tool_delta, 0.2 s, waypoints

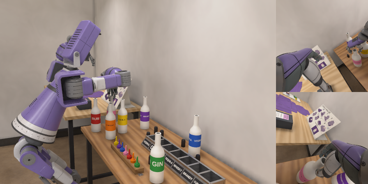R -195 470 1875, 0 100 0, 32 0 95, 39, tips 15 19 124, 24 74 126, 6 74 125, -10 41 66. L -409 236 2018, 0 100 0, -90 0 -44, 96, tips 15 12 123, 23 -106 124, 6 -106 125, -10 -40 66. Base. Camera 703, 0 22 98, 100 -2 0

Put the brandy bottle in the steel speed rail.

R500500503500500500492t500504500i500494500m500495500r500500499 L500500501500500500500t500500500i500500500m499500500r500500500 B500499500
